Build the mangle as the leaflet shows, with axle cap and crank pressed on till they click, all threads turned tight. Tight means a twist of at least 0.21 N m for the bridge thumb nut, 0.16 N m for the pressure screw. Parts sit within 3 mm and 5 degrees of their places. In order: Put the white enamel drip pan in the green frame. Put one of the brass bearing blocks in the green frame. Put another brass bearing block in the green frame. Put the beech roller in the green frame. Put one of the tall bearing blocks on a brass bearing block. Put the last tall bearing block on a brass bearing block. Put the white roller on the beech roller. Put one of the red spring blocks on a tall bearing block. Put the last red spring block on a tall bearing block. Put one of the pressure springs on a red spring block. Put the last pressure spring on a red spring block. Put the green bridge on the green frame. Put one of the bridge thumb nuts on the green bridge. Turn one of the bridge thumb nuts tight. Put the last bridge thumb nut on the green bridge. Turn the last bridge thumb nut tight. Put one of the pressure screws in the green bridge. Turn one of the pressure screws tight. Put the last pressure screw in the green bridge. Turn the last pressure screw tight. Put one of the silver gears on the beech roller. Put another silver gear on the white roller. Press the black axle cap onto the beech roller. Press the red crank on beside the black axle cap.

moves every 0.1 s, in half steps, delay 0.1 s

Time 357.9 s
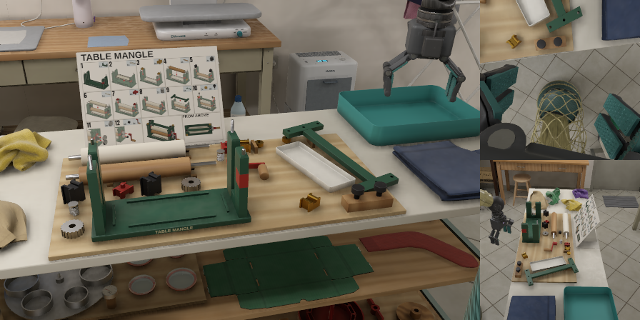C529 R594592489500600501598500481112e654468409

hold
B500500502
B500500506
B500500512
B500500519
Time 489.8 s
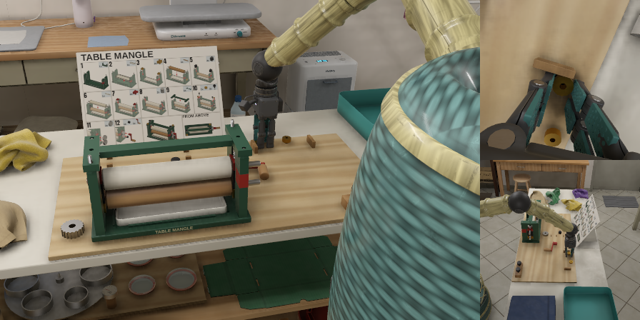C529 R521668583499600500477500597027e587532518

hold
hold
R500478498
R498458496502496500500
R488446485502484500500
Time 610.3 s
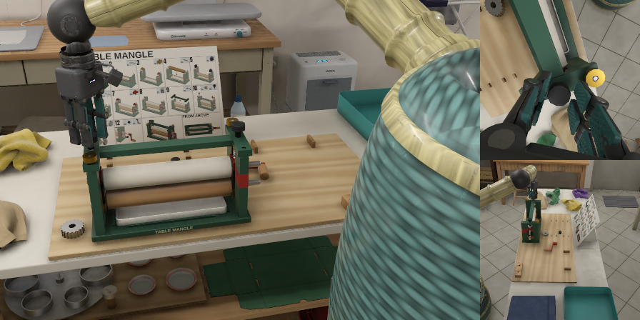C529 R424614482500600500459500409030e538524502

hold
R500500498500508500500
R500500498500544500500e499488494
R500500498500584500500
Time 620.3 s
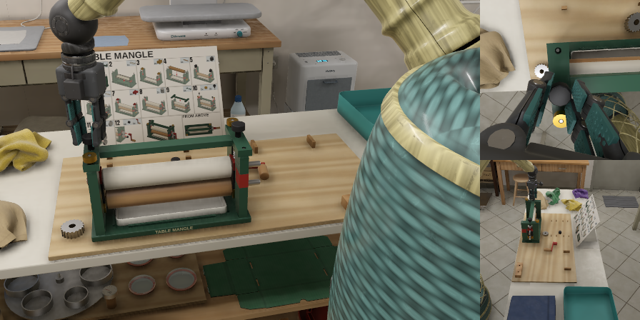C529 R424614482499600499598501479028e516486452

R500500502502610498500e461494424
R500498502502610498500
R500498502502610498500
R500498504502610498500e459510422
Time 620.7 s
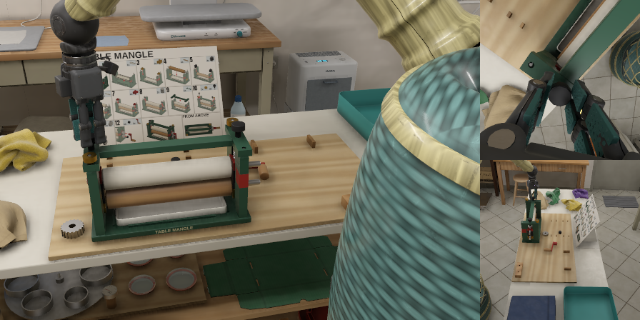C529 R424615481498600499558500419028e509484437

R500498504502610498500
R500498504502610498500
R500498504502590498510
R500498504502546498500
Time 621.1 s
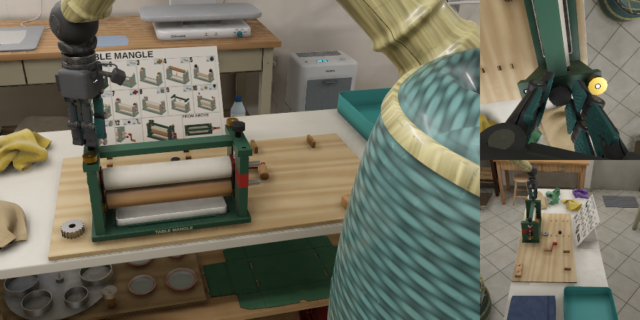C529 R424615481499600500471499404028e500486420

hold
hold
hold
R500500496500500500500
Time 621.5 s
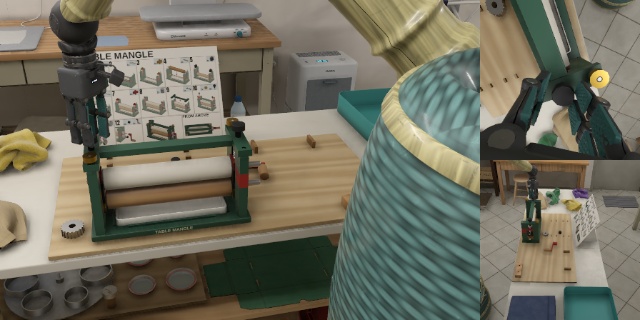C529 R424615482499600500460500409038e497488416

hold
hold
hold
hold
R500500500500456500500e516488532
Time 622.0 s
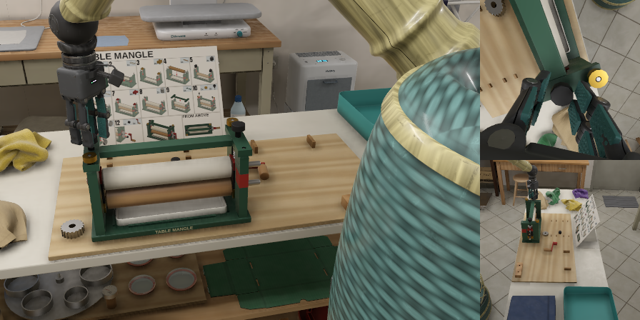C529 R424615482499600500460500409038e497488416

R500500500500412500500
R502500502500398500500
R500500500500396500500e539490572
R498498496498396500500
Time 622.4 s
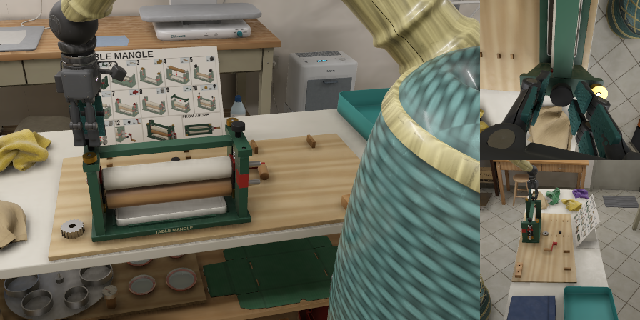C529 R424615482499600500510500401038e502485425

R500500498498396500500
R502500500500398500500
R500500498500398500500e535504570
R500500498498398498500
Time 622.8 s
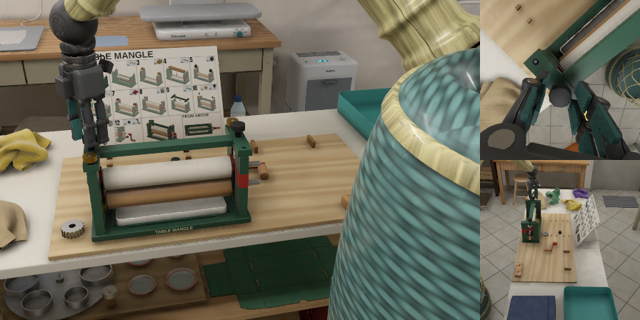C529 R424615482499600500578500437038e510484441

R500502500498398498500
R500502500498396500500e533516571
R500498498500396500500
R502498498500396500500
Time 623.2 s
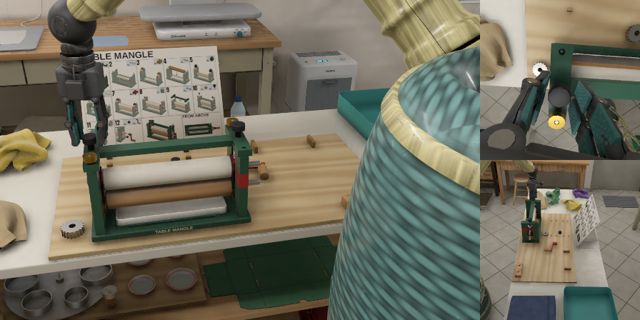C529 R424615482500600499599500511038e518487456

R500500498498398500500e532528567
R500502498498398500500
R500502500498398500500
R500500498498396500500e525536559
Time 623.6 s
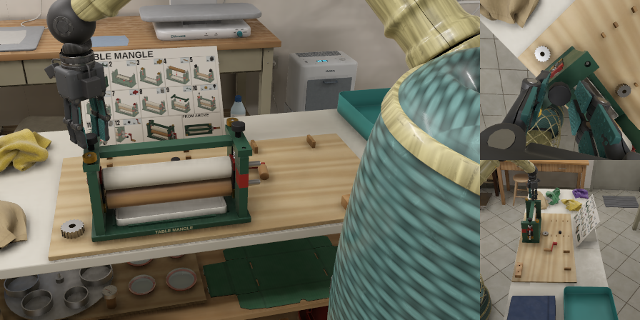C529 R424615482501600500563500578038e524492470

R500498498500396500500
R500500500500398500500
R500500498498396500500e522540550
R500502498498396500500
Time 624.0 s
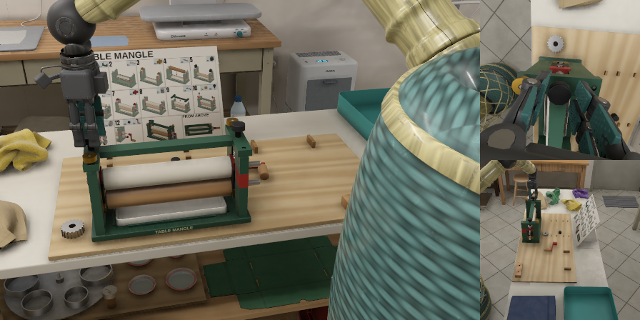C529 R424614482501600500490500599038e529499481

R500502500498396500500
R500500498500396500500e517538540
R500498496500396500500
R500500498498396500500
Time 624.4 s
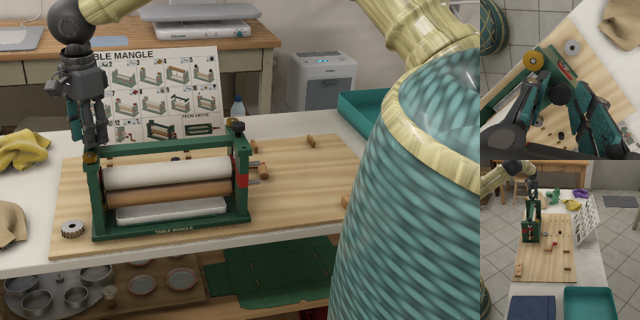C529 R424615482501600501422500563038e533508490

R500500500498398500500e514536531
R500500500500398500500
R500500498500404500500e511534525
R500500498498440500500
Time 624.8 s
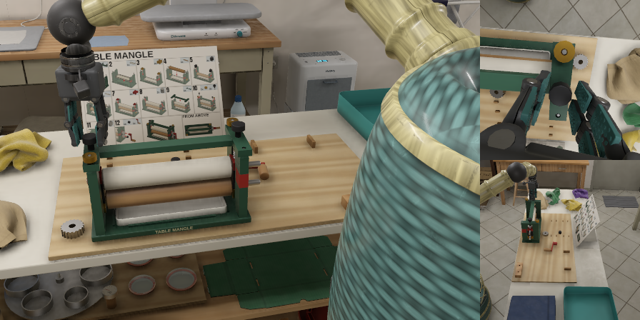C529 R424615482500600501401500489038e536516497

R498500498498480500500
hold
R500500498500500500478
hold
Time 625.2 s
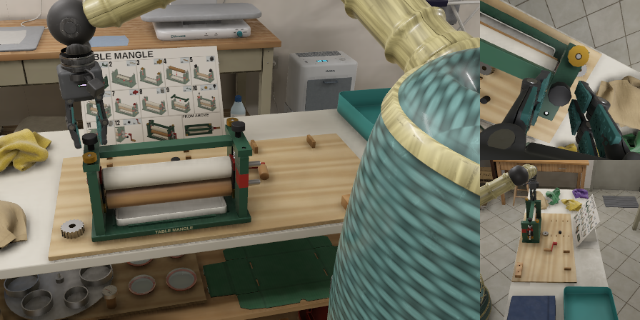C529 R424615482500600500407500463038e536519499

hold
hold
R500498500500508500500
R500498500502546502500
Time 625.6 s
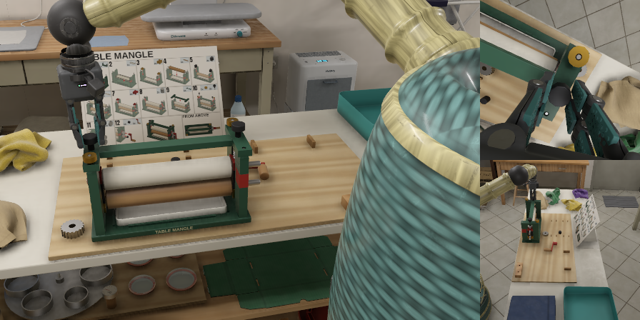C529 R424615482500600500407500463028e536519499

R500498500502586500500e493470479
R500498500502604500500
R500498500502606500500e488462471
R500498500502606500500
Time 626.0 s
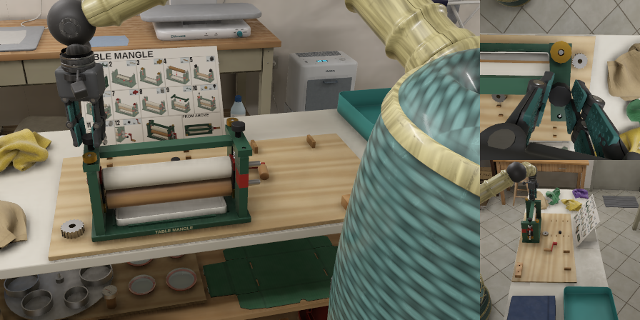C529 R424615482500600500401500516028e535514495

R500498500502608500500
R500498500502608498500e483462462
R502498500502606498500
R502498500502606498500
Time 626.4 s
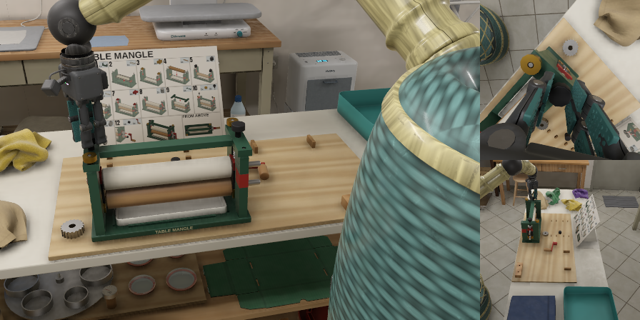C529 R424615482500600500443500582028e532506488

R502498500502606498500e478462452
R502498500502608498500
R502498500502608498500
R502498500502608498500e475466443
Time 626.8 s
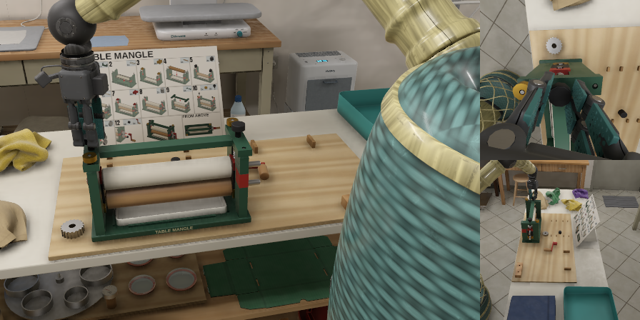C529 R424615482500600499520501598028e528497478

R502498500502606498500
R502498500502606498500
R502498500502608498500e468472433
R502498500502608498500
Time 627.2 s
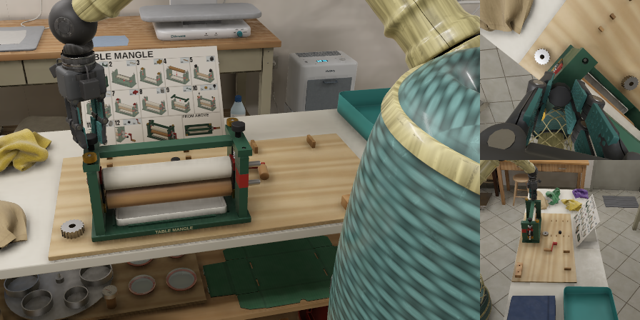C529 R424615482499600499585501553028e522490465

R502498502502606498500
R502498502502608498500e463482426
R500498502502610498500
R500500502502610498500
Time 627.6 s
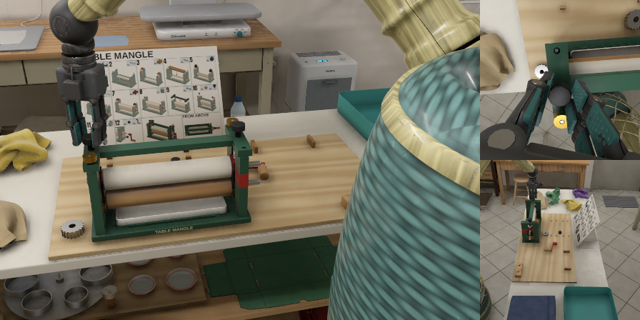C529 R424615482499600499597500476029e515486451

R500500502502602498500e465496428
R500500502502564500500
R500500502502524500500
hold
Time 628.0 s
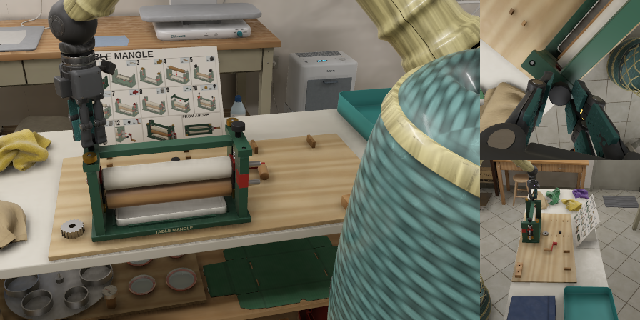C529 R424615481499600499562500421029e509484438

hold
R500502502502530500500
R500500504502552500500
R500502502502540500500
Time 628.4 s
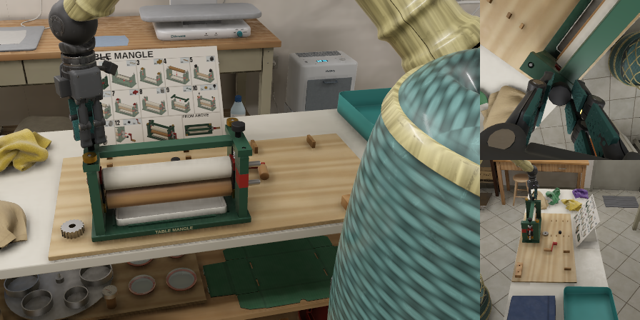C529 R424615481499600499554500416029e508484436

R500502502
R500502504500504500500
hold
R500502504500502500510
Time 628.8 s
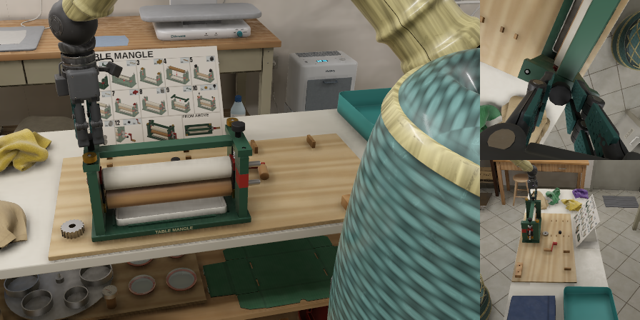C529 R424615481499600500539500408028e506484432

hold
hold
hold
R500496496
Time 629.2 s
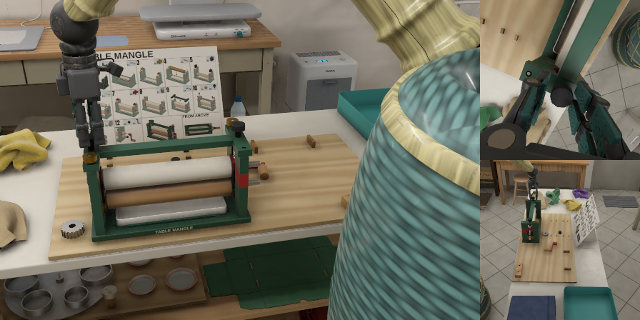C529 R424615482499600499538500407038e506485432

R500480498
R502464500500498500500
R509460507500488500500e523480507
R516468516502476500503e531482522
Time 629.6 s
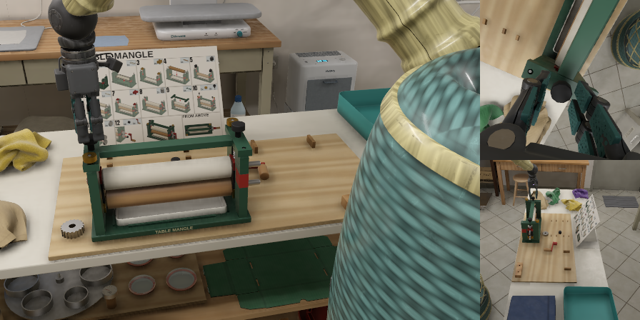C529 R424611482499600500538500408038e508483431

R530488535502466500500
R542504547500460500507
R542512547500460500500
R537516542502464500507
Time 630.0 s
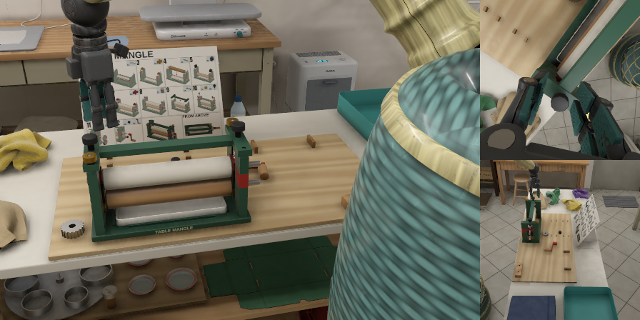C529 R429607487499600501556501417044e515480440

R542524545502458500500
R549532553502450500505
R547536553502452500500e541512572
R539536544502458500505e534516564
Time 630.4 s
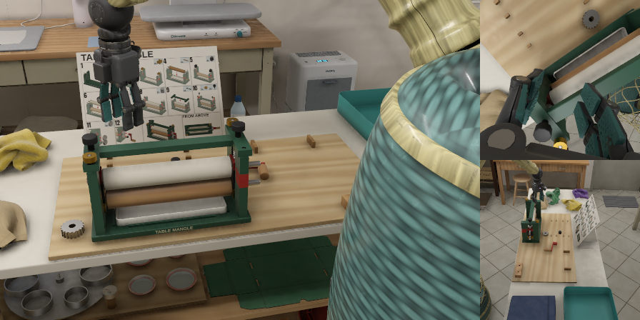C529 R439613499499600501582502443058e523481452

R535540538502458500500e527520557
R537548538502454500500
R542558545502448500500
R547568555504442500500
